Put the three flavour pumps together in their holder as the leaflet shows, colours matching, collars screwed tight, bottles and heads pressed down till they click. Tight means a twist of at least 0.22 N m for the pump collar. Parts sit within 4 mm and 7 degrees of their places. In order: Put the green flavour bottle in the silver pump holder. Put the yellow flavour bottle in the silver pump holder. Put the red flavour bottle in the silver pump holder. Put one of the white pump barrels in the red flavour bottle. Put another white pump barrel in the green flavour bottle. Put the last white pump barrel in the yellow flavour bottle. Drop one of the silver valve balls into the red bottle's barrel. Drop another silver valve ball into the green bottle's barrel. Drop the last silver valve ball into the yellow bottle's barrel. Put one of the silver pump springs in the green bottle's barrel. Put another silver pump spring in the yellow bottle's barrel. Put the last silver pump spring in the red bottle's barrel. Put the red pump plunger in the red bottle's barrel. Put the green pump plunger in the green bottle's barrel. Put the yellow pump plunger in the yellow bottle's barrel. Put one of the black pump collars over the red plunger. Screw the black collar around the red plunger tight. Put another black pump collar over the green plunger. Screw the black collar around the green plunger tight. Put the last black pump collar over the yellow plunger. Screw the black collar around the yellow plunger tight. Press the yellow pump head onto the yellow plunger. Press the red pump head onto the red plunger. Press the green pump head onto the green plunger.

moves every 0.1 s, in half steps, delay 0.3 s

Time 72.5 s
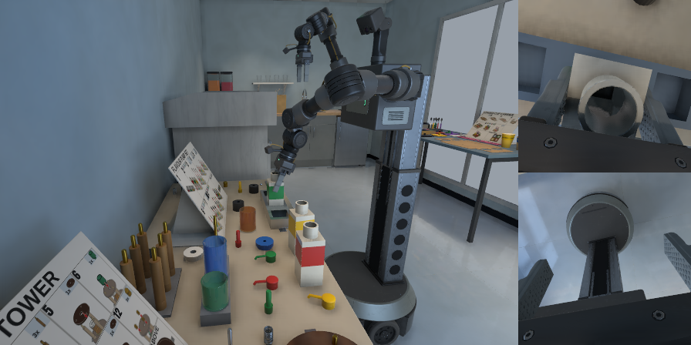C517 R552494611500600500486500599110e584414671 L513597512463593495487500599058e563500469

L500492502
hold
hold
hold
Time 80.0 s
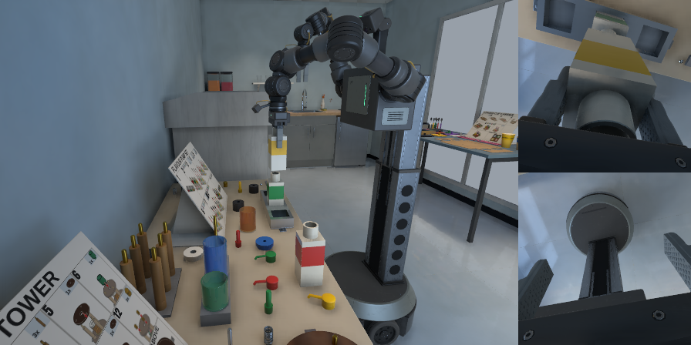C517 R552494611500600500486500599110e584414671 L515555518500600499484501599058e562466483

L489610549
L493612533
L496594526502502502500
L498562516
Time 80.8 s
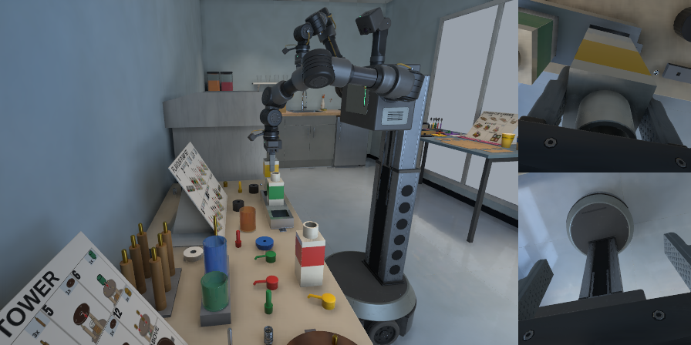C517 R552494611500600500486500599110e584414671 L511586538500600500487500599058e549487499

hold
L502508498
L504516499
L502520498
L500518498
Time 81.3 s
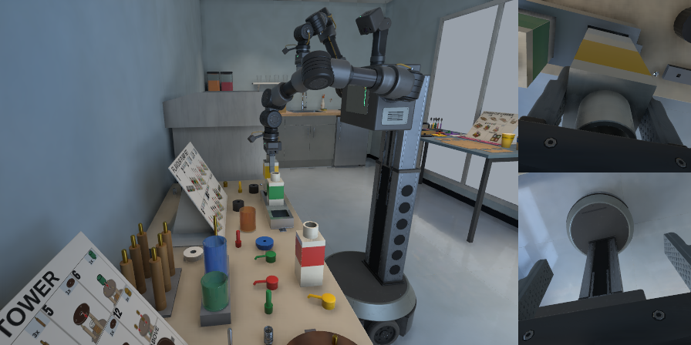C517 R552494611500600500486500599110e584414671 L511586538500600500487500599058e549488499

L500518500
L500518500
L500512500
hold
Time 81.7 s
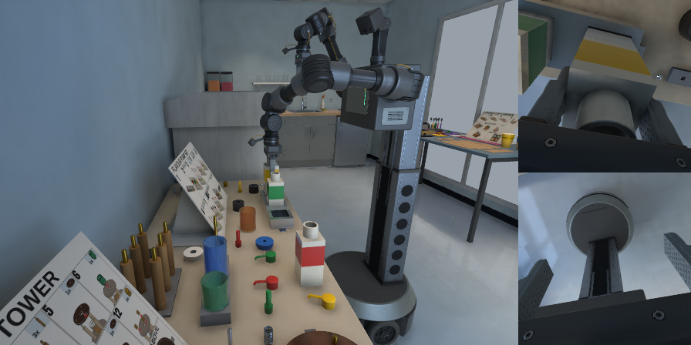C517 R552494611500600500486500599110e584414671 L512591538501600500487500599058e548491499

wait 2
L502514502
L502528502
L500534500
L498532498
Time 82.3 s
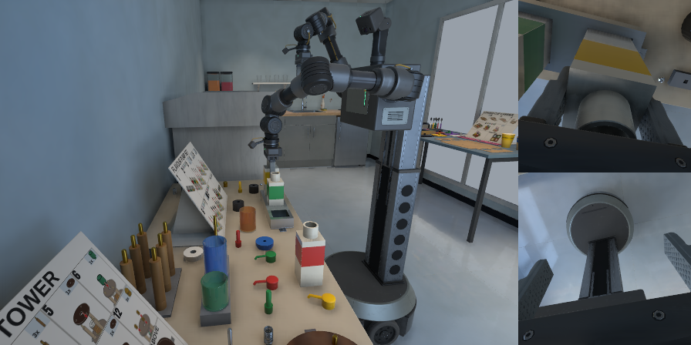C517 R552494611500600500486500599110e584414671 L512592538500600500487500599058e548492500

L500528498
L502522500
L502520498
hold
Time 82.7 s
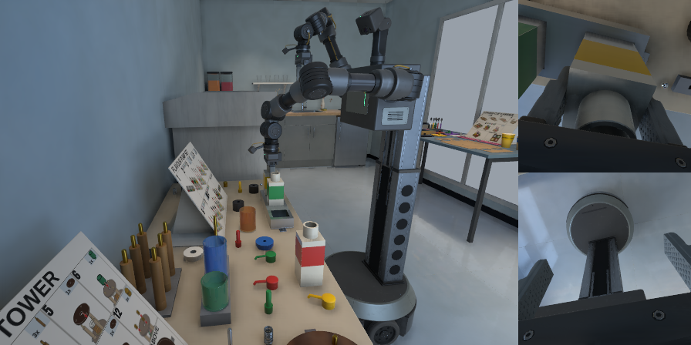C517 R552494611500600500486500599110e584414671 L511599538501600500487500599058e548497501

hold
L502506498
L502494498
L502492498
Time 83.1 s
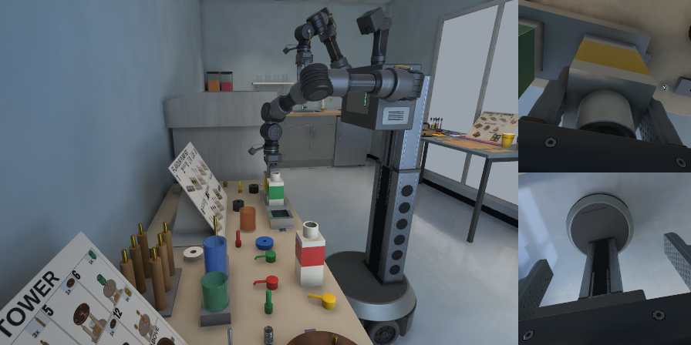C517 R552494611500600500486500599110e584414671 L512599538500600500487500599058e548497501

hold
hold
L500496500
L500500500500500500520
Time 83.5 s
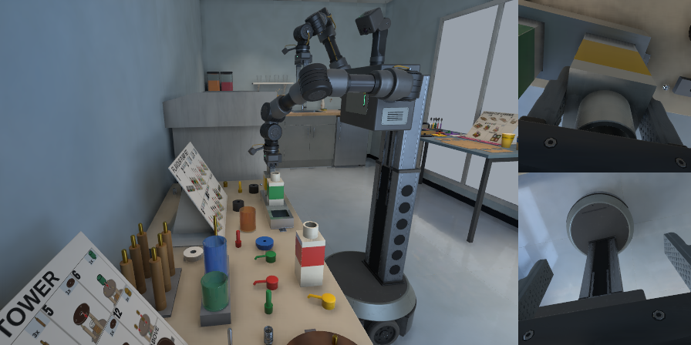C517 R551495611500600500486500599110e584414671 L512599538500600500487500599058e548497500

L500502500
hold
hold
L502496500
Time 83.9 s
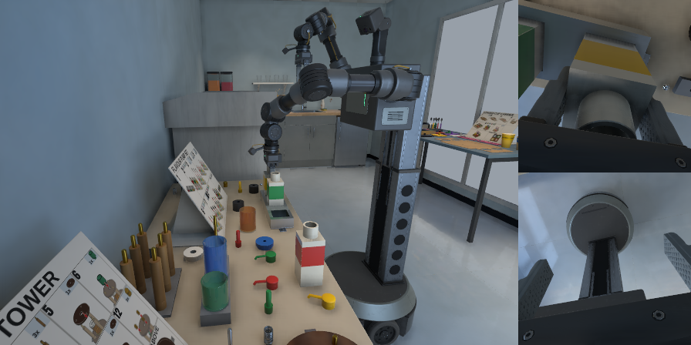C517 R552494611500600500486500599110e584414671 L512599538500600500487500599059e548497501

L502478500
L500456498
L503426496
L507406493500502500503
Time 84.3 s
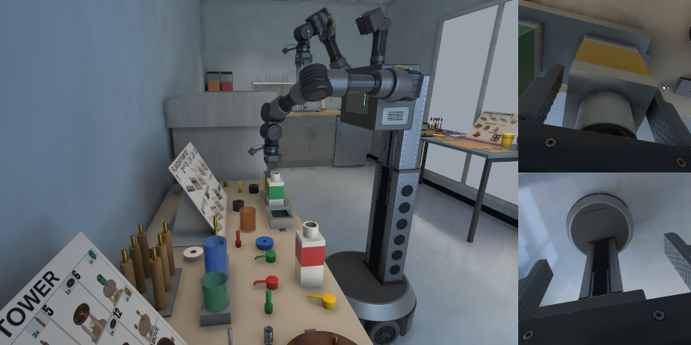C517 R552494611500600500486500599110e584414671 L512599538500600500487500599078e548496500

L520414474500506500500
L535438454500510500500
L554466429500516500500
L567482410500520500500e551472408
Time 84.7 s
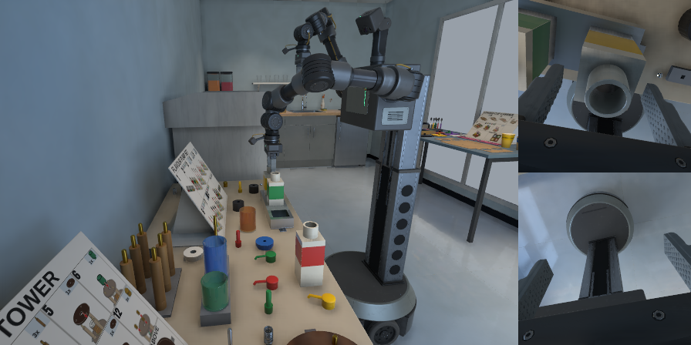C517 R552494611500600500486500599110e584414671 L513583537500600500488500599081e551485495

L576492399500522498500e560478403
L576496399500522498500
L571498409500520498500
L561500420500518500500
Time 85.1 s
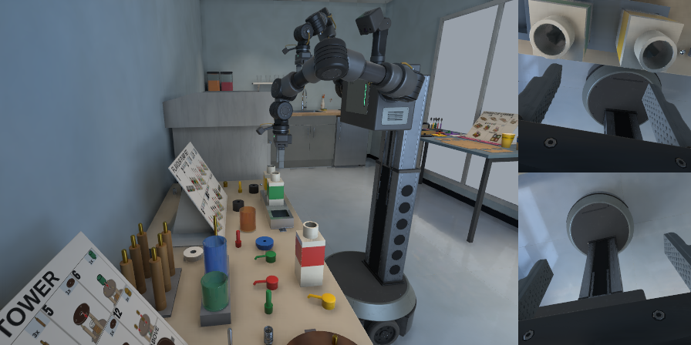C517 R552494611500600500486500599110e584414671 L524576522499600500500500600081e561478477

L546500442498512500500
L529500464498508500500
L512500486
L503500496
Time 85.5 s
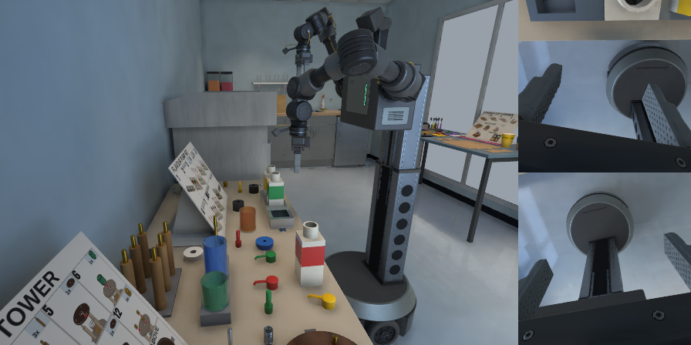C517 R552494611500600500486500599110e584414671 L538576503500600500514500599081e574478461

L500500500500500498500
hold
hold
hold
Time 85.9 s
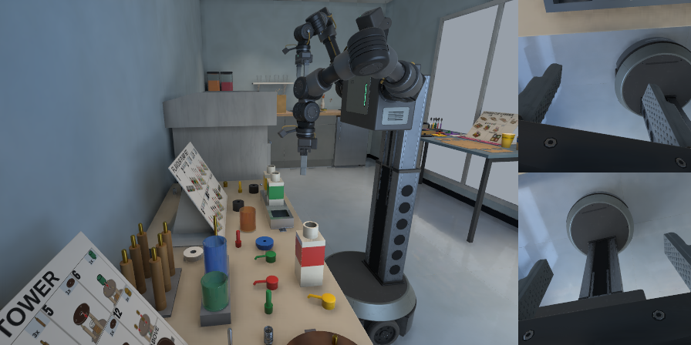C517 R552494611500600500486500599110e584414671 L541576500500600500516500599081e575478459

B500500506
B500500515
B500500527
B500500538
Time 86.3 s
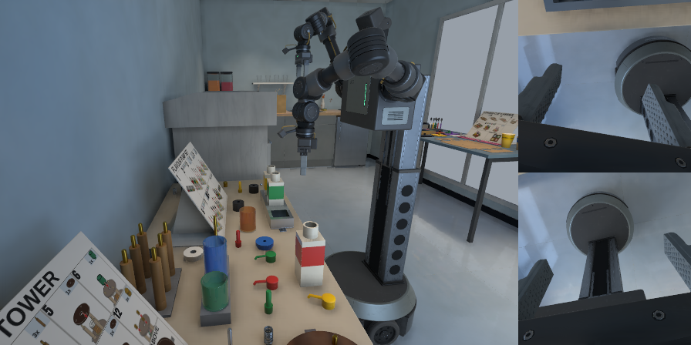C517 R552494611500600500486500599110e584414670 L541576500500600500516500599081e576478459

L503500496 B500500548
L503500496 B500500557
R501500496 B500500565
L502500498 B500500571
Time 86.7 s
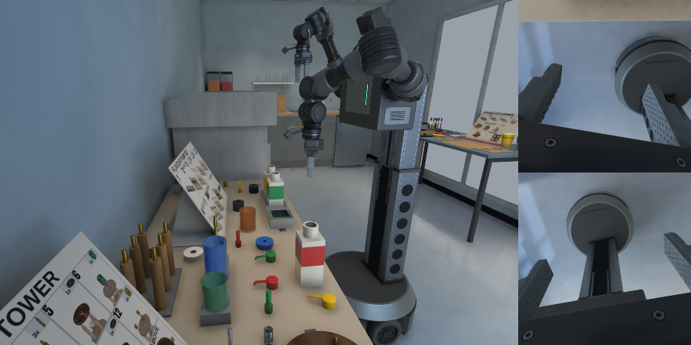C517 R550494603500600500477500597110e576414664 L549576492500600500508500600081e590478453

B500500577
B500500580
R502498500 B500500583
B500500583
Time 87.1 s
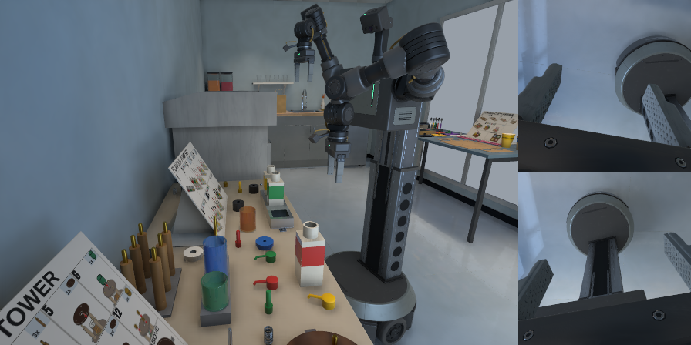C517 R550494584500600500459500591110e563414648 L571576474500600500488500599081e620478444

B500500581
B500500579
B500500575
B500500567
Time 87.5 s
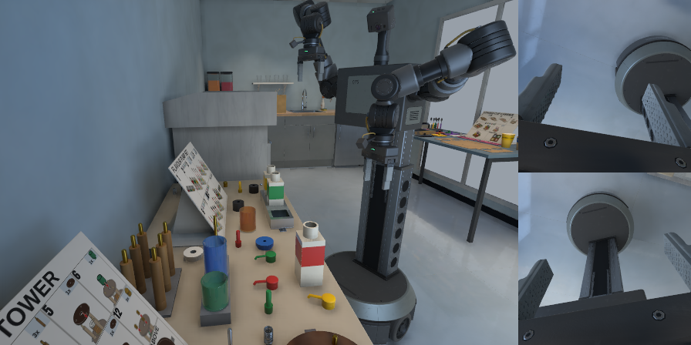C517 R556494561500600500439500579110e553414626 L601576460500600500465500594081e656478442

B500500561
B500500553
L498498502 B500500543
R497500504 B500500533
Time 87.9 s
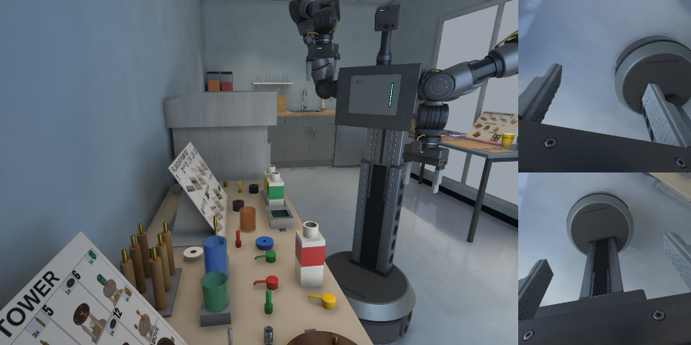C517 R565494543500600500424500564110e548414607 L630576453500600500446500584081e686478447

B500500521
L496500501 B500500510
B505500503
R498500502 B514500499
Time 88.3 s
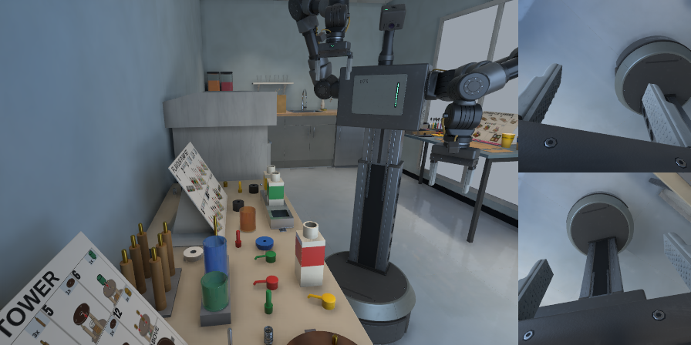C517 R571494533500600500416500555110e547414597 L647576452500600500437500578081e701478451

B526500499
B537500499
B547500500
B556500500
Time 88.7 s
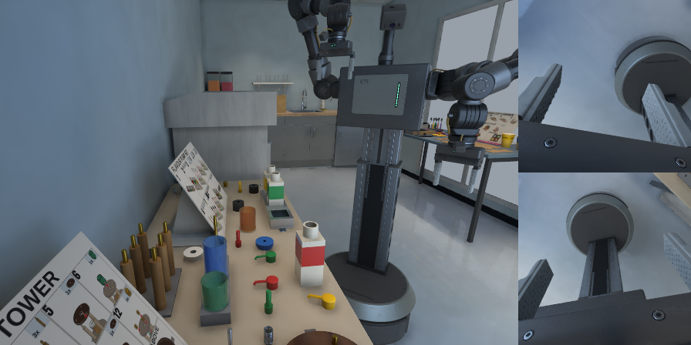C517 R570494531500600500416500554110e544414592 L646575450500600500436500577081e698478447

B563500500
B567500500
B569500500
B568500500
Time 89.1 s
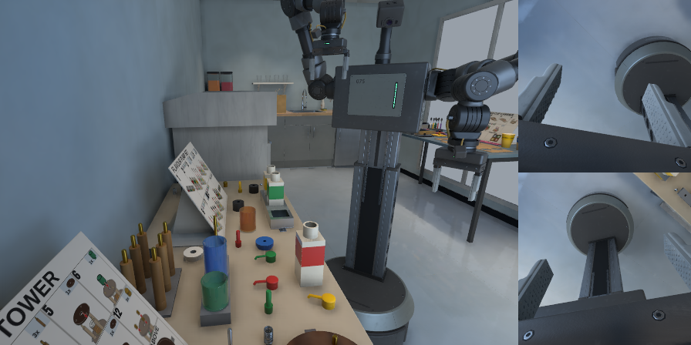C517 R558494513500600500416500554110e532414573 L634576432500600500436500577081e686478428

B566500499
B560500500
B554500500
B545500500
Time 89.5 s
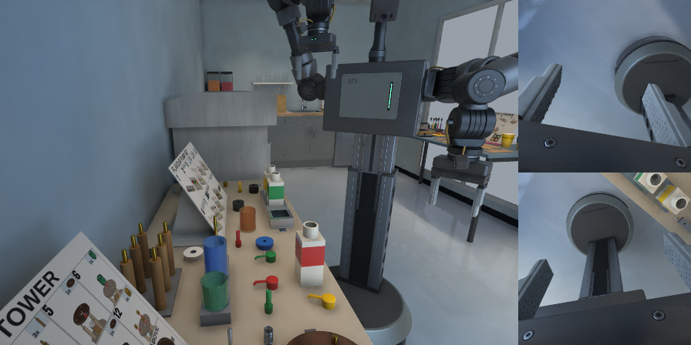C517 R543494488500600500416500554110e517414550 L619576408500600500436500577081e671478405

B535500500
B523500500
B511500499
B503500494
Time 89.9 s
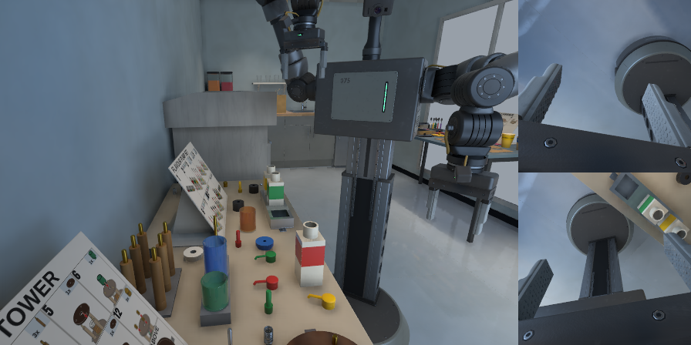C517 R531494470500600500416500554110e506414533 L607576390500600500436500577081e660478388

B500500483
B499500467
R494502501 L494500499 B499500453
B500500441
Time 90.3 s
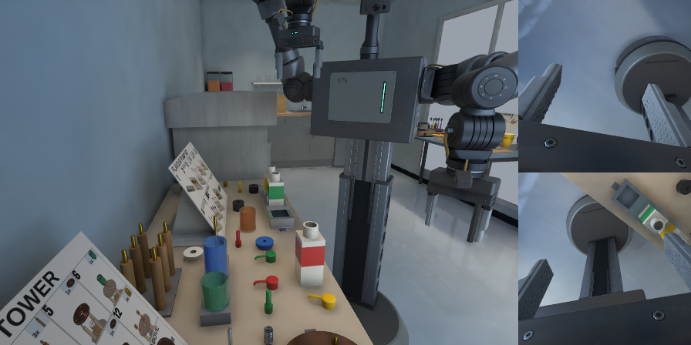C517 R528494468500600500417500555110e505414533 L604576386500600500437500578081e656478385

L494500501 B500500433
L498498502 B500500426
R503498505 B500500424
B500500425
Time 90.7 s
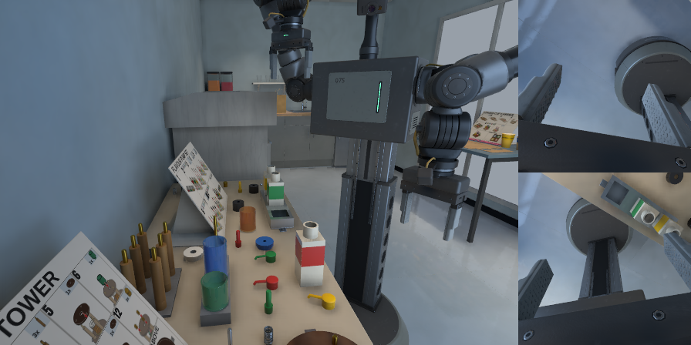C517 R520494479500600500425500566110e507414549 L583576388500600500449500586081e632478378

B500500429
B500500436
B500500446
B500500459
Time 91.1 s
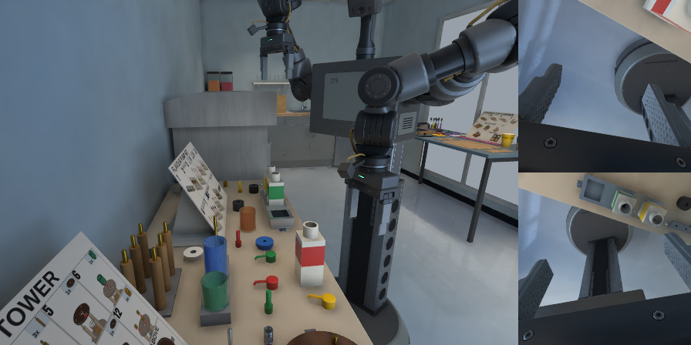C517 R512494499500600500441500581110e514414570 L553576396500600500469500595081e599478376

L504500499 B500500473
R503498496 B500500487
L505500497
R501500496
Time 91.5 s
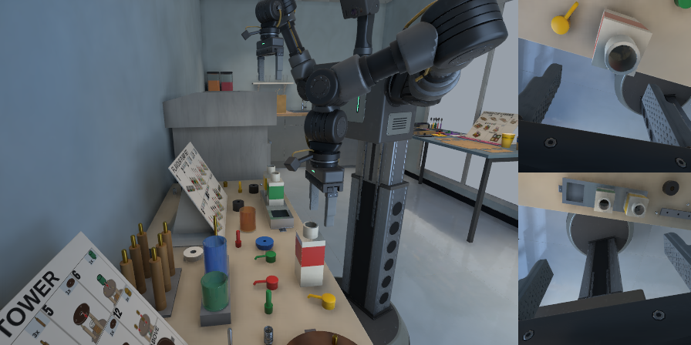C517 R509494513500600500454500589110e520414581 L534576405501600500483500598081e580478378

hold
hold
hold
L495508505500502500500
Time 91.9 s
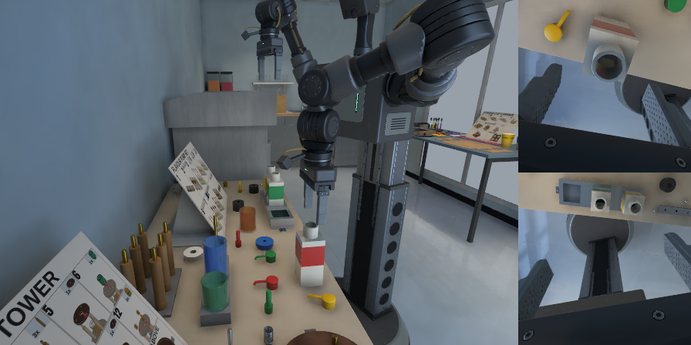C517 R509494514500600500455500589110e520414581 L534576405500600500484500599081e580478378

L491516507
L493514505
hold
hold
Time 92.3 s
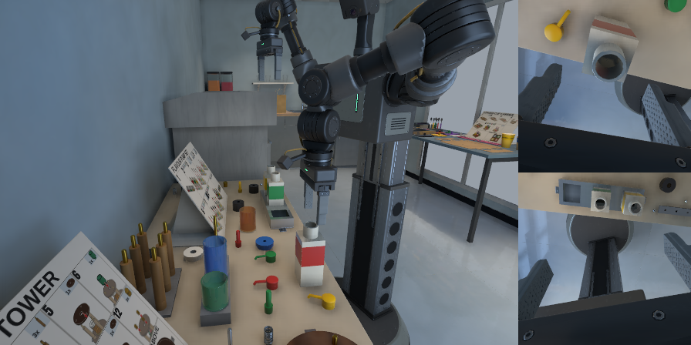C517 R509494514500600500455500589110e520414581 L533577406500600500485500599081e578479378

hold
hold
hold
L498510500500502502500
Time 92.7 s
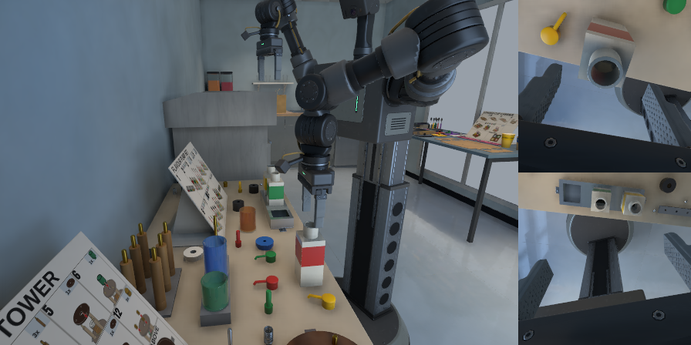C517 R509494514500600500455500589110e520414581 L532578406500600500485500599081e578480378

L496524499
L496540499500502500500
L498552500
L500558500
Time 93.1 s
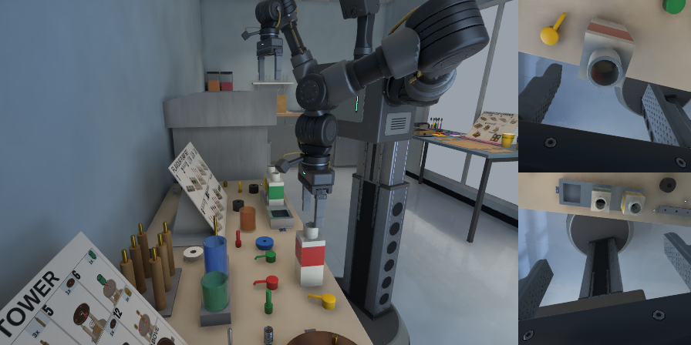C517 R509494514500600500455500589110e520414581 L532580406499600500485500599081e577481378

L500560500e492556497
L500556498e497554495
L502550500
L500536500
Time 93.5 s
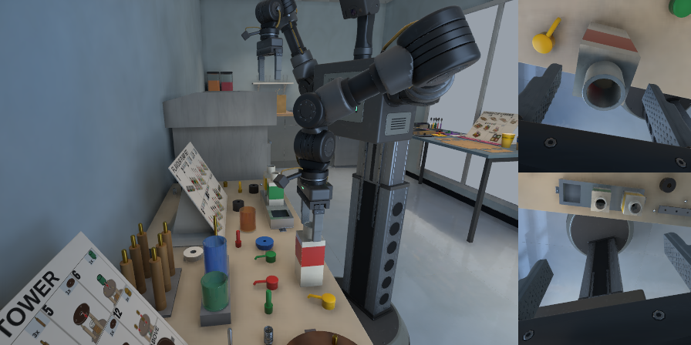C517 R509494514500600500455500589110e520414581 L532590406500600500486500599081e575490378

L500524500
hold
L500502502
hold
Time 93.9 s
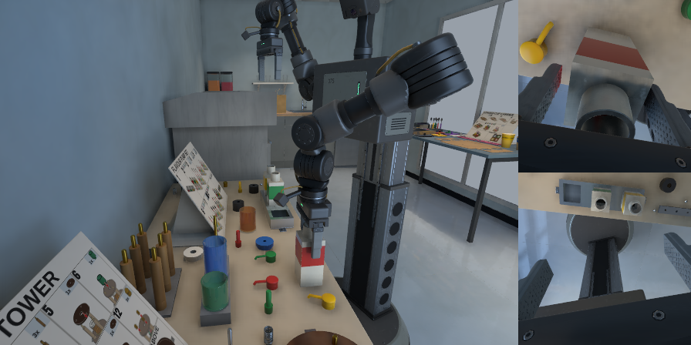C517 R509494514500600500455500589110e520414581 L532600406500600500486500599081e574497378

hold
R492510513500506500500e481510509 L500500500500500500468
R480522530500512500500e459522523 L500498500
R463540551500522500500e434538541 L500482502
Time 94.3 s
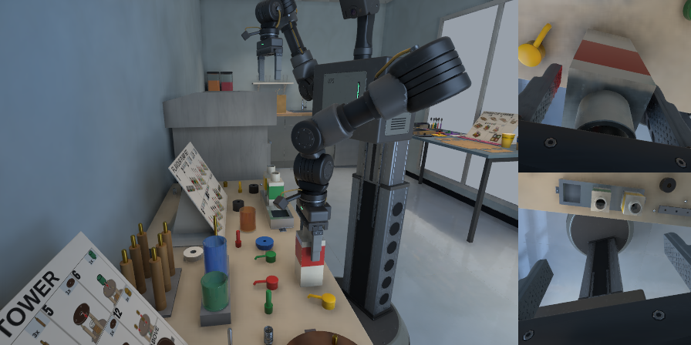C517 R509494514500600500455500589110e520414581 L532600406500600500486500599081e574497378

R450556570500530500500e430546555 L497468510
R443564579500534500500e427556563 L493466535
R442564583500536500500e439556564 L489474567
R444562581500536500500 L484476599
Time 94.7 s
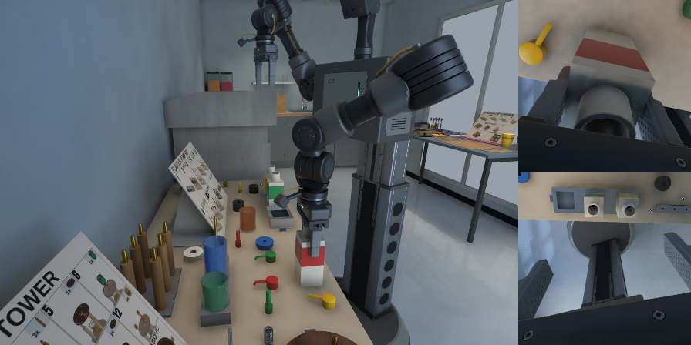C517 R502502523500600500468500595110e509421588 L532597407500600500486500599058e574495378

R444562581500536502500 L481476623500502500500
R444564581502536502500 L480476632
R444564581502536500500 L480478634e408490582
R445564579500536500500 L480478634e411486589
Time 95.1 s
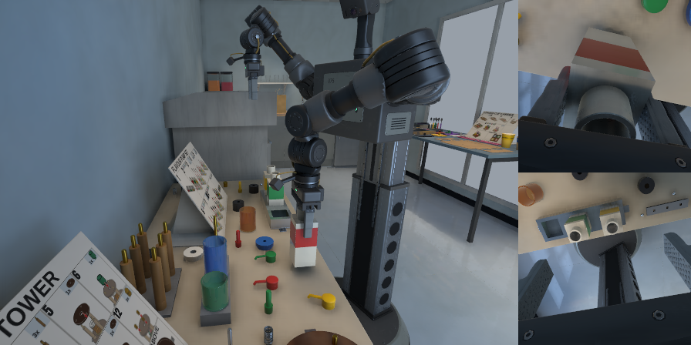C517 R490515539500600499494501600110e498432602 L529592425500600500486500599058e563492385

R443562579500536500500 L480478634e416490597
R445562579500534502500 L480480634e421492606
R445562579502536502500 L480486634e428496611
R442562581502536502500e495556554 L480492629500502500500e436500612
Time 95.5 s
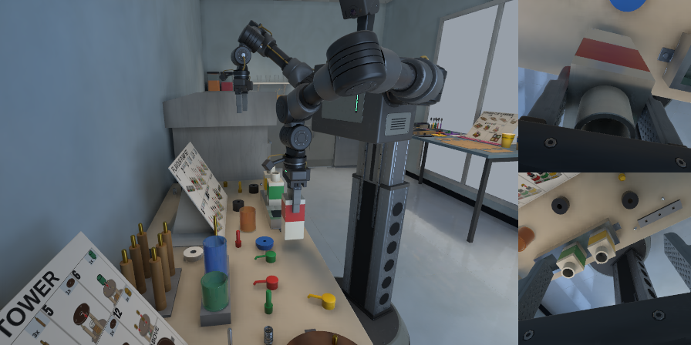C517 R479528556501600500519500598110e493444615 L524588453500600500487500599058e544490403

R443562579500536500500e497554550 L482498615e452506602
R448556572500532500500 L486498585e467504578
R455550562502528502500 L493502552e482506544
R468536544502520502500 L497500522e493500521
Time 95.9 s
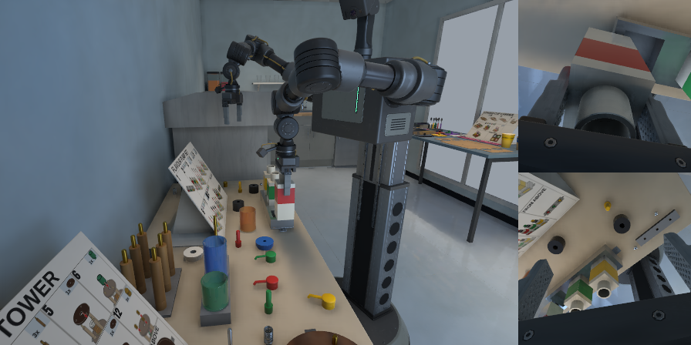C517 R467542572501600500544500590110e491456627 L520586479500600499488501599058e531490426

R480520526500514502500 L501500506
R491508509
R496500501
hold
